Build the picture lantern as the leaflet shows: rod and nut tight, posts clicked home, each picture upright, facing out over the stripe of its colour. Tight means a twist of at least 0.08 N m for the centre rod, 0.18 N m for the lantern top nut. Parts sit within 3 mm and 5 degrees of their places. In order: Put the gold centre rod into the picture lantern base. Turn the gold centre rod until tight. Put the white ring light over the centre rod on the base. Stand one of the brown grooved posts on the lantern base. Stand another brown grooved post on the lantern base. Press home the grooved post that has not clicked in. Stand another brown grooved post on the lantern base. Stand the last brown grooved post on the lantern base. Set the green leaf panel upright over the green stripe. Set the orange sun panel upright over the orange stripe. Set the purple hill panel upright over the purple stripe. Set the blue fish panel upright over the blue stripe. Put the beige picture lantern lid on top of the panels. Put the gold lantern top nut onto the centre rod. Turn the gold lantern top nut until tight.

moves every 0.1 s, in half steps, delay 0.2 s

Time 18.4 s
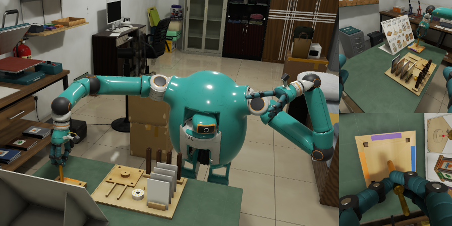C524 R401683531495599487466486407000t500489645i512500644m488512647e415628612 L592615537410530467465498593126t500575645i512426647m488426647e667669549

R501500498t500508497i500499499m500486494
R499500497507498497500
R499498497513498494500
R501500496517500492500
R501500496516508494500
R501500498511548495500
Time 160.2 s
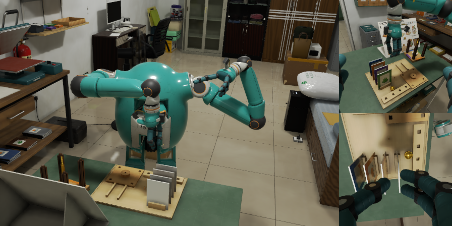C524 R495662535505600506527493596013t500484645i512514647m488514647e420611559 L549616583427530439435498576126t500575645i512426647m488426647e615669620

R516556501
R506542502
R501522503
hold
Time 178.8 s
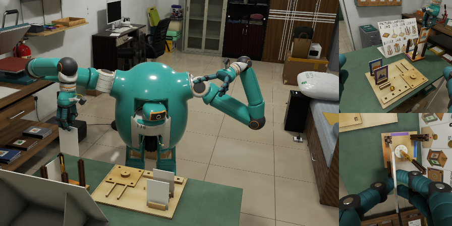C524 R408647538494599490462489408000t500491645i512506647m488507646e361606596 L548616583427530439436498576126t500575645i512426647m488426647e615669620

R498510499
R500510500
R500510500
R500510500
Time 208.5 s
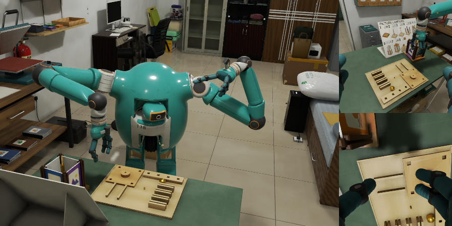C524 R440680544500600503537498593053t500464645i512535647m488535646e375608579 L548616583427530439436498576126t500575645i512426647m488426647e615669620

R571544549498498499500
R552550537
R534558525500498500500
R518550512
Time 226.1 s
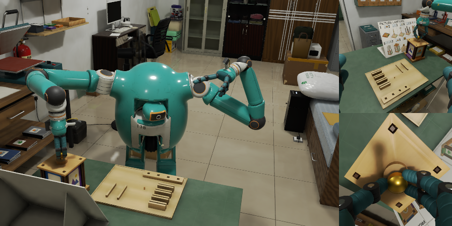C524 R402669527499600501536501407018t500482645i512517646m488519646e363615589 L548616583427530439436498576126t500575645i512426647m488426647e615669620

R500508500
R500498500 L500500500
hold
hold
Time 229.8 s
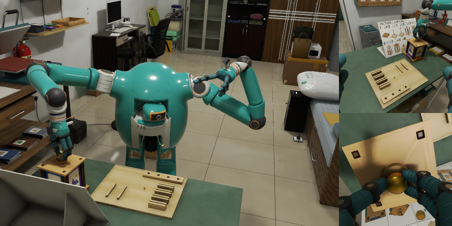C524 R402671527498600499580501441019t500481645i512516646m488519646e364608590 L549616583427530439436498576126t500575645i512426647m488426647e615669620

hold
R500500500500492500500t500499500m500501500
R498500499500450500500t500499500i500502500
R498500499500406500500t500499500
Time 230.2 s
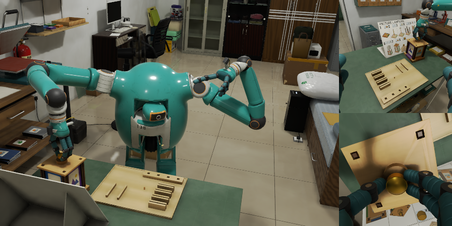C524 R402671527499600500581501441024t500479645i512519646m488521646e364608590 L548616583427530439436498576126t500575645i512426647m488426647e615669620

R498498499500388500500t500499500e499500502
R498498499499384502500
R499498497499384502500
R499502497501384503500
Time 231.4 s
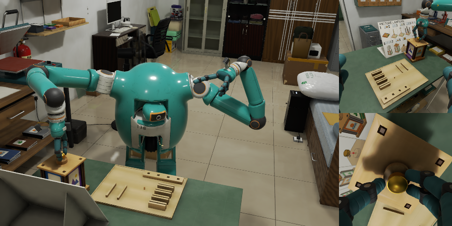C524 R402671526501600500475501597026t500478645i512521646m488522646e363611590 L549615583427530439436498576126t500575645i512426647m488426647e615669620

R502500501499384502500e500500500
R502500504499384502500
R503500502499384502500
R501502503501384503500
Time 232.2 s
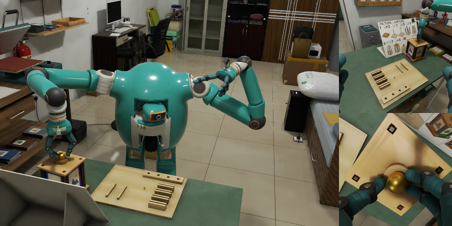C524 R403670526500600500410500456026t500478645i512521646m488522646e363614589 L548616583427530439436498576126t500575645i512426647m488426647e615669620

R499502502499384502500
R499500502499384502500t500504500i500497500m500497500e499498502
R496498502499384502500t500505500i500496500m500496500
R497498501500392500500t500505500m500496500
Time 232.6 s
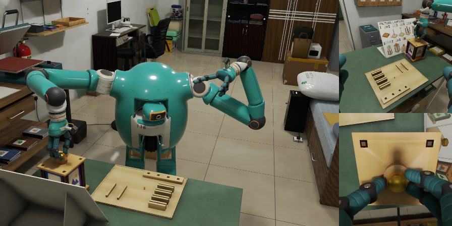C524 R403670527500600500478500403026t500478645i512521646m488521646e362615589 L548616583427530439436498576126t500575645i512426647m488426647e615669620

R497500501500432500500t500505500i500501500m500501500
R498500499t500504498i500497499m500497499
Rt500509496i500492498m500493498
R500500500500500500500t500512495i500488497m500489497
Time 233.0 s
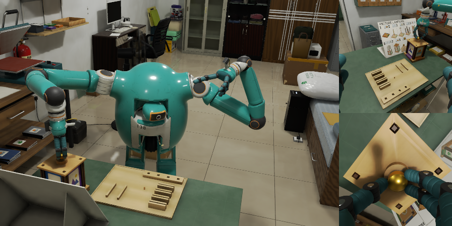C524 R402670527500600500540500408021t500482646i512520647m488520647e362615590 L548616583427530439436498576126t500575645i512426647m488426647e615669620

R500500500500508500500t500512495m500491497
R502500501500550500500t500513495m500491497
R503502499501594498500
R503502499501612498500
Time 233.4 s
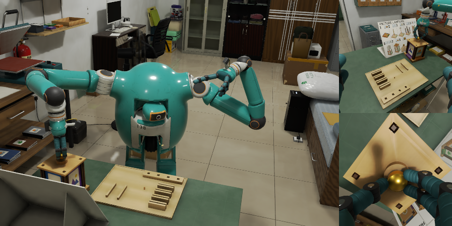C524 R402670527500600500533500406019t500482645i512518646m488518646e362615590 L548616583427530439436498576126t500575645i512426647m488426647e615669620

R503502499501616498500e504492498
R504504498501616498500
R502504497501616498500
R502504497501616498500
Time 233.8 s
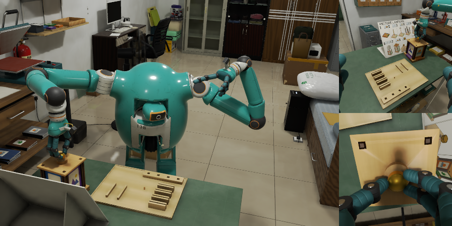C524 R403670527500600500451500413018t500482645i512518646m488518646e362614590 L548615583427530439436498576126t500575645i512426647m488426647e615669620

R502504497501616498500e504492498
R501504496501618498500
R501504496501618498500
R501504496501616498500
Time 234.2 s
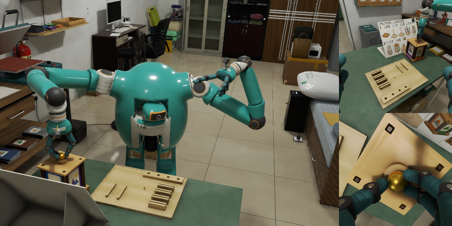C524 R403670527500600500402500482018t500482645i512518646m488518646e363613589 L548616583427530439436498576126t500575645i512426647m488426647e615669620

R498504496501616498500
R498504496501616498500e503492499
R498504496500616500500
R497504498500616500500
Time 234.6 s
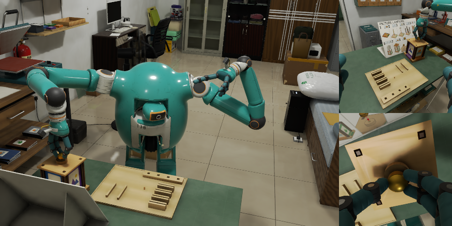C524 R403670526500600500424500565018t500482645i512518646m488518646e363613589 L549616583427530439436498576126t500575645i512426647m488426647e615669620

R497504498501616498500
R497504498501618498500
R496504499501616498500e501490503
R496504499501616498500
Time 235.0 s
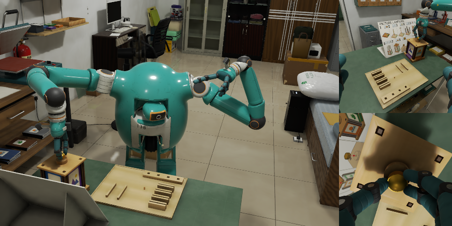C524 R403670526500600500503500600018t500482645i512518646m488518646e364612589 L549616583427530439436498576126t500575645i512426647m488426647e615669620

R496504502500618500500
R496504502500618500500
R496504502501616498500
R498504503501616498500e499492504
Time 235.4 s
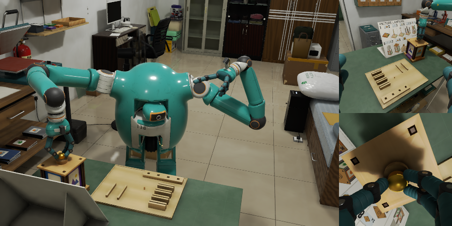C524 R402670526500600500579500561018t500482645i512518646m488518646e364610590 L549616583427530439436498576126t500575645i512426647m488426647e615669620

R499504502500616500500
R499504502500616500500
R501504503501608498500t500509496i500492497m500494498
R499504502501568498500t500503499i500497499m500498499
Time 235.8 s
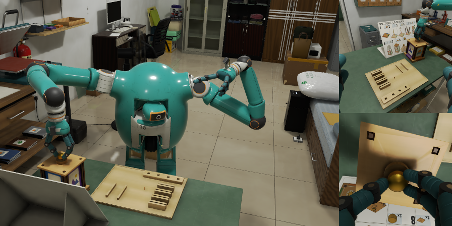C524 R402670526500600500597500477018t500482645i512518646m488518646e364609590 L549616583427530439436498576126t500575645i512426647m488426647e615669620

R499504502500524500500t500499500i500501500m500501500
Rt500498500i500502500m500502500
Rt500498500i500503500m500502500
Ri500502500m500502500
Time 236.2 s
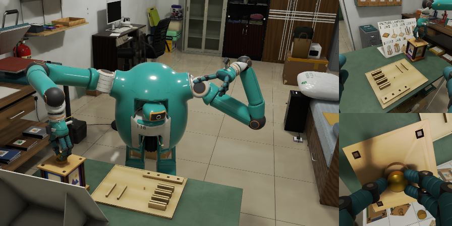C524 R402671527500600500580500440021t500481645i512519646m488519646e364609591 L549616583427530439436498576126t500575645i512426647m488426647e615669620

R500500500500492500500t500499500
R499500497500450500500
R499500497499406502500t500499500e501500498
R499500497499388502500t500499500
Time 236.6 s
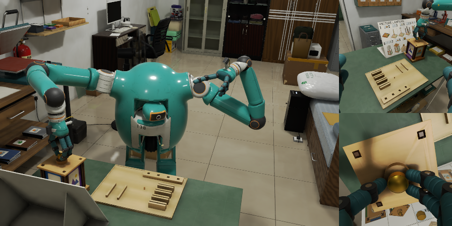C524 R402671527500600500584500446025t500479645i512522646m488521646e363609591 L548615583427530439436498576126t500575645i512426647m488426647e615669620

R499498497499384502500t500499500
R499500497501384503500t500499500
R502500497501384503500e502500497
R502500497500384500500
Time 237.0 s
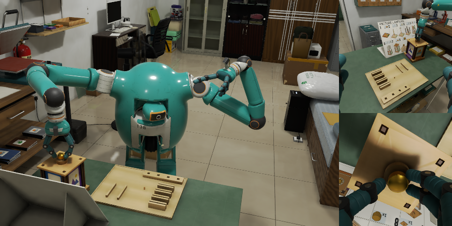C524 R402671526500600500596500527026t500478645i512522646m488521646e363610590 L548616583427530439436498576126t500575645i512426647m488426647e615669620

R503500499500384500500
R503500499499384502500
R503500499499384502500
R503500499499384502500
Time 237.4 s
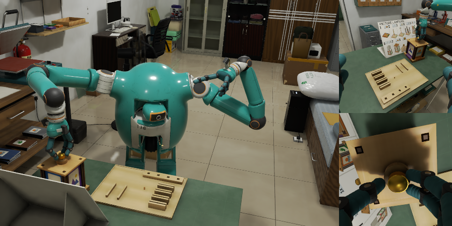C524 R402671526500600500540500592027t500478645i512522646m488521646e364611590 L549615583427530439436498576126t500575645i512426647m488426647e615669620

R503500499499384502500e501500498
R503500502500382500500
R503500502500382500500
R502502501499384502500
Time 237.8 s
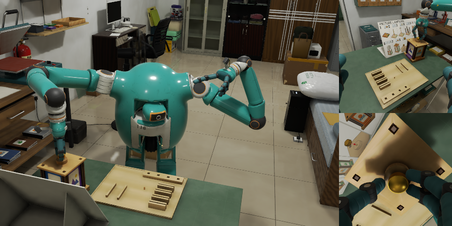C524 R403670526500600500454500589027t500478645i512522646m488522646e364612589 L548616583427530439436498576126t500575645i512426647m488426647e615669620

R502500501499384502500e500500500
R501500503499384502500
R501498503499384502500
R499502504501384503500
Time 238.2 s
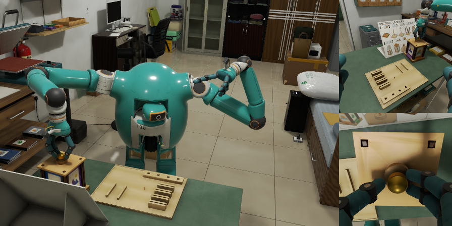C524 R403670526500600500402500521027t500478645i512522646m488522646e363613589 L548615583427530439436498576126t500575645i512426647m488426647e615669620

R498500503500384500500
R498500503500384500500e498498503
R497498501499384502500
R497498501499384502500
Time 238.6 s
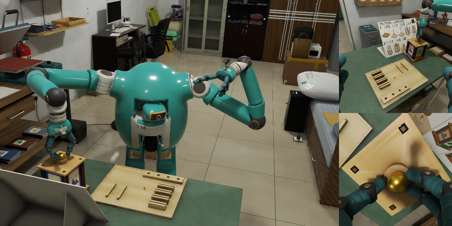C524 R403671527500600500422500437027t500478645i512522646m488522646e363614589 L548616583427530439436498576126t500575645i512426647m488426647e615669620

R497500501500384500500t500504500i500496500m500497500
R497500501500384500500t500505500i500495500m500496500
R497500501499392502500
R498500499499432502500t500499500i500499500m500496500
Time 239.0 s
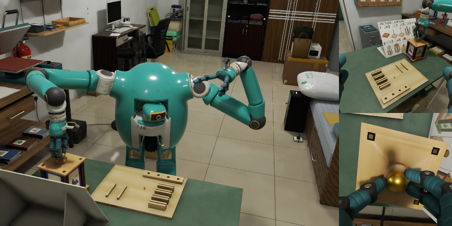C524 R403670527500600500499500400024t500480645i512520646m488520646e362615590 L548616583427530439436498576126t500575645i512426647m488426647e615669620

Rt500499500m500496501
R500500500500496500500t500505498i500495498m500498499
Rt500511497i500492498m500495498
Rt500510497i500492498
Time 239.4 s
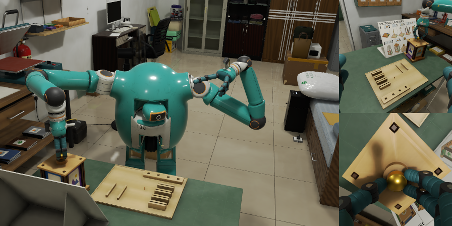C524 R402670527500600500539500408021t500480646i512520647m488517647e362616590 L549616583427530439435498576126t500575645i512426647m488426647e615669620

R499500502500508500500m500495498
R502500501500550500500i500491497m500494498e502492501
R502502501501594498500
R503504499501612498500
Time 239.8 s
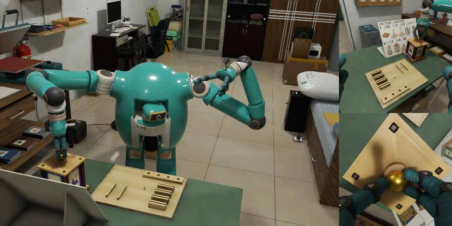C524 R402670527500600500533500405018t500483645i512519647m488517646e362616590 L548616583427530439436498576126t500575645i512426647m488426647e615669620

R503504499501616498500t500509497
R503504499501616498500t500510496i500490497m500493497e504490498
R504504498501616498500t500511496m500492498
R502504497501616498500t500512495i500489496m500492497
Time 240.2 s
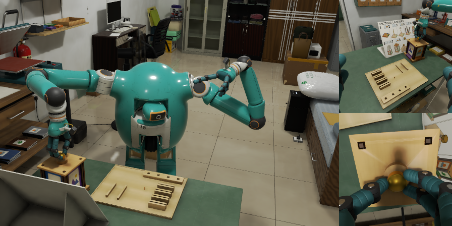C524 R403670527500600500451500413018t500483645i512519646m488517646e362615590 L548616583427530439436498576126t500575645i512426647m488426647e615669620

R502504497501618498500
R502504497501618498500
R501504496500616500500
R501504496500616500500e504492498
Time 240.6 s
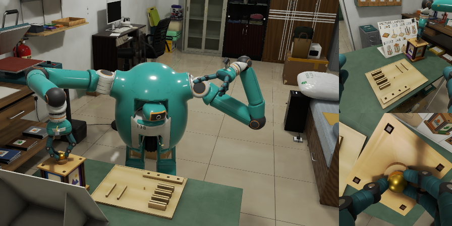C524 R403671527500600500401500483017t500483645i512518646m488517646e363614589 L548616583427530439436498576126t500575645i512426647m488426647e615669620

R498504496501616498500
R498504496501616498500
R498504496501618498500
R497504498501616498500e502492501
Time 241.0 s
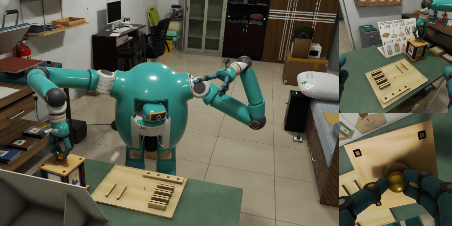C524 R403671526500600500424500565017t500483645i512518646m488517646e363613589 L549616584427530439436498576126t500575645i512426647m488426647e615669620

R497504498501616498500
R497504498500618500500
R496504499500616500500
R496504499500616500500
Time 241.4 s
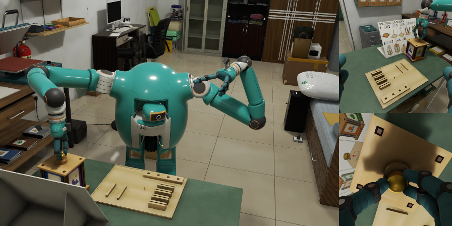C524 R403671526500600500503500600017t500483645i512518646m488517646e364611589 L549616583427530439436498576126t500575645i512426647m488426647e615669620

R497504501501616498500e501492503
R497504501501616498500
R496504502500618500500
R498504503500618500500
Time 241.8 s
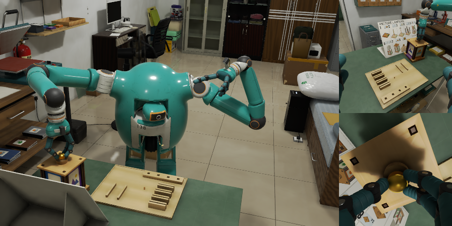C524 R402671526500600500579500561017t500483645i512518646m488517646e364610590 L549615583427529439436498576126t500575645i512426647m488426647e615669620

R499504502501616498500e499492504
R499504502501616498500
R501504503500608500500t500509497i500492498m500494499
R499504502500566500500t500503499i500497499m500498499
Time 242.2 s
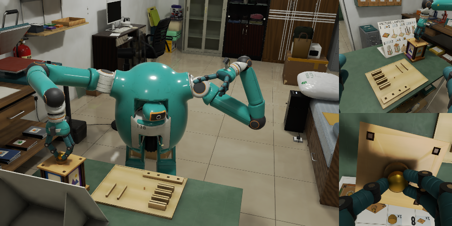C524 R402671526500600500597500477017t500483645i512518646m488517646e364609590 L549616583427530439436498576126t500575645i512426647m488426647e615669620

R499504502500524500500t500499500i500501500m500501500
Rt500498500i500502500m500502500
Rt500498500i500502500m500502500
hold
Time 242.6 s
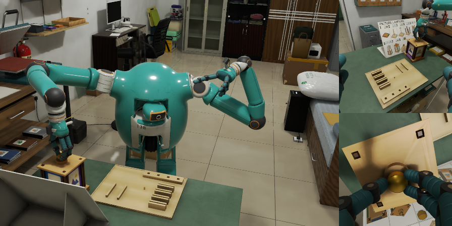C524 R402671527499600500580500440020t500482645i512520646m488518646e364609591 L549616583427530439436498576126t500575645i512426647m488426647e615669620

R498500499500490500500
R499498497500450500500
R499498497500408500500
R499500497500388500500i500499500e500500500
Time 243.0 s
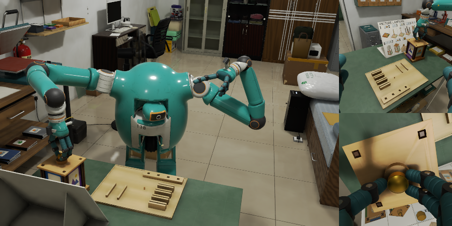C524 R402671527500600500584500446023t500480645i512522646m488520646e364609591 L549616583427530439436498576126t500575645i512426647m488426647e615669620

R499502497499384502500
R501500498499382502500
R501500498501382503500m500499500
R502500497499384502500
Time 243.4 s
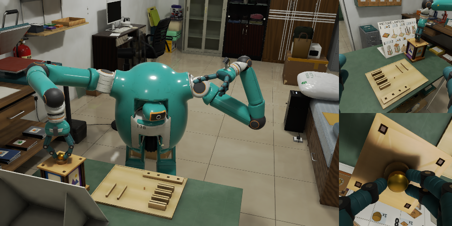C524 R402671526500600500596500527023t500480645i512522647m488520646e364609590 L549615583427530439436498576126t500575645i512426647m488426647e615669620

R502500497499384502500e501500498
R501500498499384502500
R503500499500384500500
R502500501500384500500
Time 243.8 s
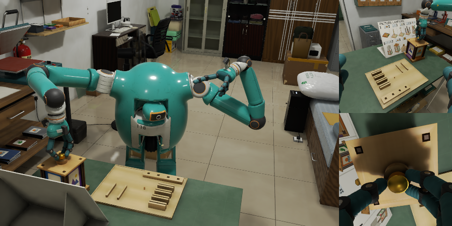C524 R402671526500600500539500592023t500480645i512521647m488520646e364611590 L548616583427530439436498576126t500575645i512426647m488426647e615669620

R503500499499384502500
R502500501499384502500e501500498
R502500501499384502500
R502498501499384502500
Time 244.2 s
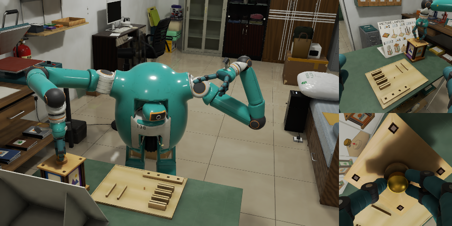C524 R403671526500600500454500589023t500480645i512521646m488520646e363612589 L548615583427530439436498576126t500575645i512426647m488426647e615669620

R502500504499384502500m500498499
R502500504500382500500
R499500502500384500500e500500500
R499500502499384502500
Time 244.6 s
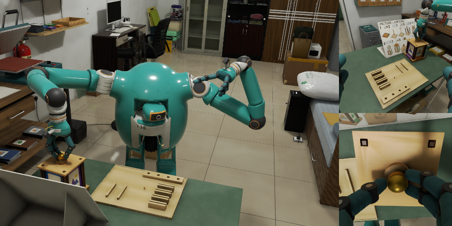C524 R403671526500600500402500521023t500480645i512521646m488520646e363613589 L548616583427530439436498576126t500575645i512426647m488426647e615669620

R499500502499384502500
R499502502499384502500
R499500502499384502500
R498500503499384502500e499498502
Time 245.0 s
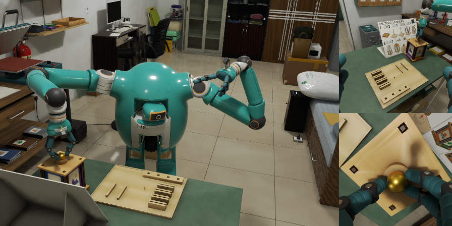C524 R403671527500600500422500437023t500480645i512521646m488519645e363614589 L548616583427530439436498576126t500575645i512426647m488426647e615669620

R497498501500384500500t500503500i500496500m500502501
R498498499500384500500t500504500i500495500
R497500501501392503500t500499500m500502501
R497500501501432503500t500503499i500497499m500498500
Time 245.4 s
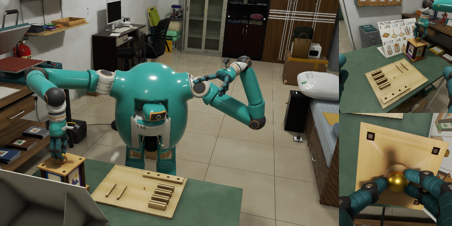C524 R402671527500600500499500400022t500481645i512520647m488520646e362615590 L548616583427530439436498576126t500575645i512426647m488426647e615669620

R498500499500476500500t500508497i500494497m500494498
Rt500510497i500493497m500492498
Rt500507498i500494498m500495499
R500500500500508500500t500508498i500493498m500494499
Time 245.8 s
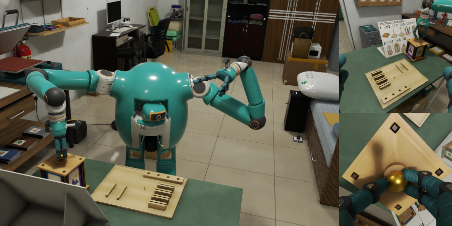C524 R402671527500600500540500408019t500482645i512518646m488519646e362616590 L549616583427530439436498576126t500575645i512426647m488426647e615669620

R502502501500550500500t500508497
R502502501500594500500
R503504499501612498500e503492499
R503504499501616498500t500509497i500492498m500493498
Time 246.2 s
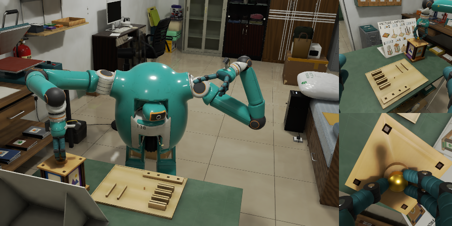C524 R402671527500600500514500401018t500483645i512518646m488518646e362616590 L548616583427530439436498576126t500575645i512426647m488426647e615669620

R503504499501616498500t500510496i500491497
R502506497501616498500t500511496i500490497m500492497
R502504497501616498500e504492498
R502504497501616498500
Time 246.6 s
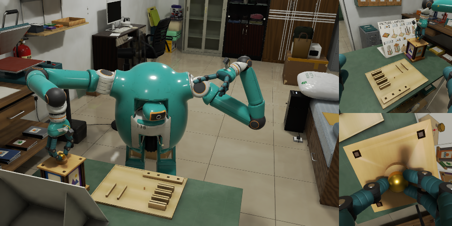C524 R403671527500600500433500426017t500483645i512518646m488518646e362615590 L549616583427530439436498576126t500575645i512426647m488426647e615669620

R501504496500618500500
R499504497500618500500
R499504497501616498500
R498504496501616498500
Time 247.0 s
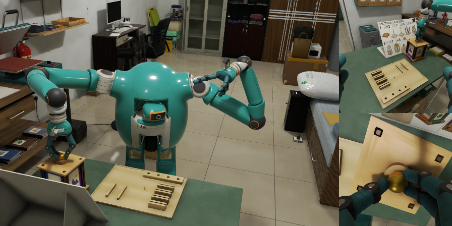C524 R403671526499600500400499505017t500483645i512517646m488518646e363613589 L549616583427530439436498576126t500575645i512426647m488426647e615669620

R498504496501616498500e502492501
R498504496500616500500
R497504498500618500500
R497504498501618498500
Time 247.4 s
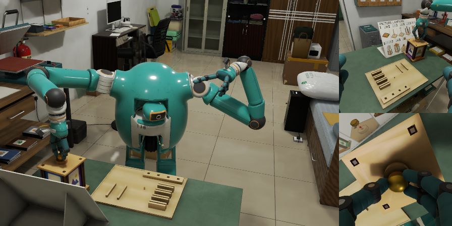C524 R403671526500600500440500580017t500483645i512517646m488518646e364613589 L549616584427530439436498576126t500575645i512426647m488426647e615669620

R496504499499616497500e499490504
R496504499501616498500
R497504501501616498500
R497504501500616500500
